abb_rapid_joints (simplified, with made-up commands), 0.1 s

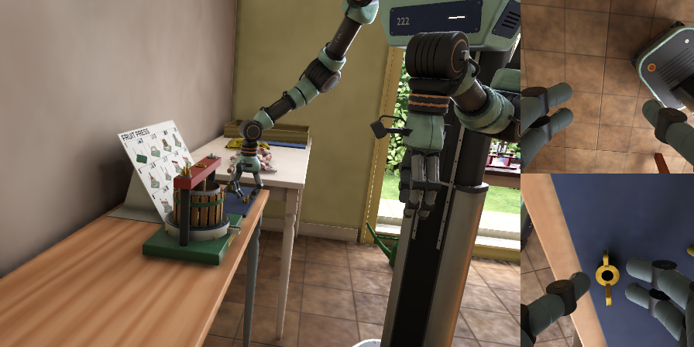R joints -17 37 64 47 -53 37, 248 -531 803, 1 1 -100, 56 -83 0, 28, tips 0 -22 145, 12 23 146, -12 22 146. L joints 7 -6 105 -6 -112 45, 444 211 1040, 0 0 -100, -68 -73 0, 56, tips 0 38 145, 12 -36 147, -12 -36 147. Torso joints 945. Base. Camera 1022 540 1228, -59 -76 -25, -80 60 7
T_ROB_R: MoveAbsJ [-17.1,37.3,64.4,46.6,-53.4,36.9], v10, fine, tool0;
T_ROB_R: g_MoveTo 28.1;
T_ROB_R: Set_thumb [0.0,-22.3,144.8];
T_ROB_R: Set_index [11.5,23.4,145.8];
T_ROB_R: Set_middle [-11.5,22.5,145.9];
T_ROB_L: MoveAbsJ [7.2,-5.7,105.4,-6.3,-112.5,45.4], v10, fine, tool0;
T_ROB_L: g_MoveTo 56.4;
T_ROB_L: Set_thumb [0.0,37.6,145.1];
T_ROB_L: Set_index [11.5,-36.0,146.7];
T_ROB_L: Set_middle [-11.5,-35.9,146.7];
Set_torso [945.0];
Set_base [0.0,0.0,0.0];

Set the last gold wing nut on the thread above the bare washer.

T_ROB_R: MoveAbsJ [-15.1,35.7,60.7,45.9,-52.1,34.7], v150, fine, tool0;
T_ROB_R: g_MoveTo 13.1;
T_ROB_R: Set_thumb [0.0,-20.3,144.8];
T_ROB_R: Set_index [11.5,22.4,145.8];
T_ROB_R: Set_middle [-11.5,21.5,145.9];
T_ROB_L: g_MoveTo 56.9;
T_ROB_L: Set_thumb [0.0,38.0,145.1];
T_ROB_L: Set_index [11.5,-36.4,146.7];
T_ROB_L: Set_middle [-11.5,-36.3,146.8];
Set_base [0.1,-0.1,0.0];
